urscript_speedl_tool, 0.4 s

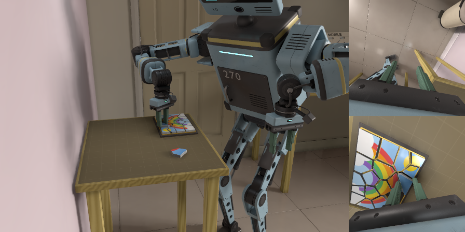R -57 505 1254, 0 100 0, -65 0 -76, 31. L 347 448 881, 0 100 0, -95 0 -30, 52. Base. Camera 542, 0 35 94, 100 1 0

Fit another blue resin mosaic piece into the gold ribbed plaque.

speedl(in_tool([-0.001, 0.000, 0.011, 0.00, 0.00, 0.00]), a=5) # right
rq_move(193) # right
speedl(in_tool([0.000, 0.000, 0.000, 0.00, 0.00, 0.00]), a=5) # left
rq_move(134) # left
set_base([0.000, 0.000, 0.000])
